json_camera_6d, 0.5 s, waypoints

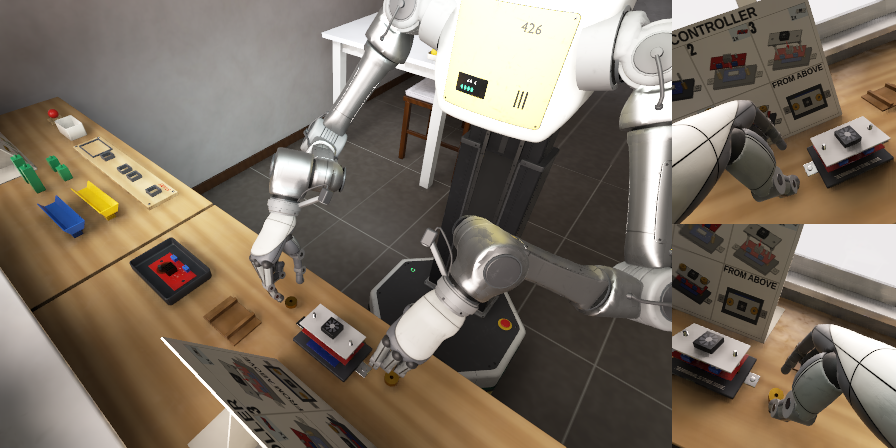R -93 125 797, 26 84 48, -66 52 -55, 24, tips 14 23 134, 16 79 135, 7 47 80, -11 43 71. L 85 207 657, -24 56 80, 66 -51 56, 25, tips 14 -23 134, 16 -79 135, 7 -47 80, -11 -44 71. Base. Camera 690, 0 -74 -68
{"right": {"position": [-0.093, 0.125, 0.797], "rotation": [0.708, 0.170, -0.686, -0.656, 0.517, -0.549], "gripper": 0.024, "thumb": [0.014, 0.023, 0.134], "index": [0.016, 0.079, 0.135], "middle": [0.007, 0.047, 0.080], "ring": [-0.011, 0.043, 0.071]}, "left": {"position": [0.085, 0.207, 0.657], "rotation": [-0.717, -0.653, 0.244, 0.655, -0.512, 0.555], "gripper": 0.025, "thumb": [0.014, -0.023, 0.134], "index": [0.016, -0.079, 0.135], "middle": [0.007, -0.047, 0.080], "ring": [-0.011, -0.044, 0.071]}, "base": [0.000, 0.000, 0.000]}

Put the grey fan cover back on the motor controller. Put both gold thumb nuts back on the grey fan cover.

{"right": {"position": [-0.092, 0.139, 0.808], "rotation": [0.707, 0.164, -0.688, -0.657, 0.512, -0.554], "gripper": 0.024, "thumb": [0.014, 0.023, 0.134], "index": [0.017, 0.079, 0.135], "middle": [0.006, 0.047, 0.080], "ring": [-0.011, 0.043, 0.072]}, "left": {"position": [0.100, 0.252, 0.684], "rotation": [-0.711, -0.668, 0.221, 0.656, -0.514, 0.553], "gripper": 0.025, "thumb": [0.014, -0.022, 0.134], "index": [0.016, -0.080, 0.135], "middle": [0.007, -0.047, 0.080], "ring": [-0.011, -0.044, 0.071]}, "base": [0.000, 0.000, 0.000]}
